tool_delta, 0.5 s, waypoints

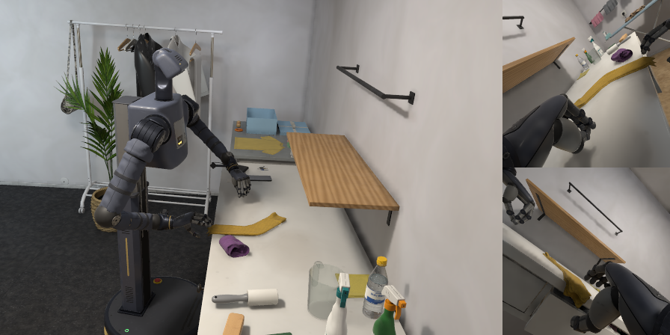R -154 932 1678, 81 59 0, 59 -81 0, 71, tips 15 4 124, 21 90 125, 4 90 125, -13 90 122, -27 92 108. L 2 885 1966, 21 92 -33, -50 39 77, 0, tips 12 -44 119, 25 -48 125, 3 -51 126, -13 -51 122, -27 -53 109. Base. Camera 1042, 2 35 94, 100 -6 0

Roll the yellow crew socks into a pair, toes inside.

R500510530500500500505t500497500i500503500m500502500r500502500l500503499 L501500501500501499500t498501501i498499500m501501499r500500500 B500500500
